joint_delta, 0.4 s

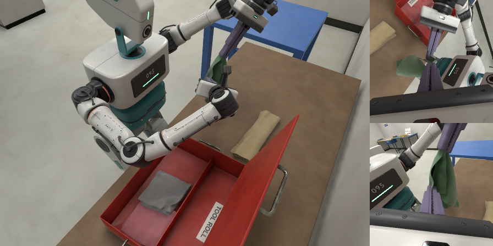R joints 89 16 -60 73 140 -91 -38, 373 74 285, -58 69 -44, 81 49 -32, 2. L joints 127 32 -85 62 147 -114 -159, 396 128 386, -27 -49 -83, -51 -65 56, 3. Torso joints 288. Base. Camera 711 -583 904, -36 54 -76, 82 57 1

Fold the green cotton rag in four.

R607506485507435490563498 L500531489489499504576497 B500500500
